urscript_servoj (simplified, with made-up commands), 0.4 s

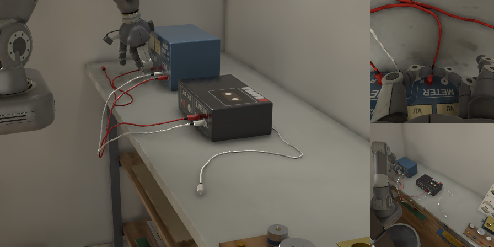R joints -39 34 6 100 -22 38 -50, 519 418 33, 20 12 -97, -7 99 10, 0, tips 0 -13 158, 30 109 168, 0 10 159, -30 114 166. Torso joints 715. Base. Camera -21 -1443 571, 32 88 -35, 94 -35 -1
servoj([-0.6871, 0.5982, 0.0995, 1.7510, -0.3802, 0.6672, -0.8801])
rq_move(255)
set_thumb([0.000, -0.013, 0.158])
set_index([0.030, 0.109, 0.168])
set_middle([0.000, 0.010, 0.159])
set_ring([-0.030, 0.114, 0.166])
set_torso([0.715])
set_base([0.000, 0.000, 0.0000])

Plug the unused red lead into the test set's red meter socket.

servoj([-0.6525, 0.6001, 0.1215, 1.7486, -0.3600, 0.6471, -0.9100])
set_thumb([0.000, -0.011, 0.156])
set_index([0.030, 0.107, 0.170])
set_middle([0.000, 0.006, 0.158])
set_ring([-0.030, 0.110, 0.168])
set_base([0.000, 0.000, 0.0001])
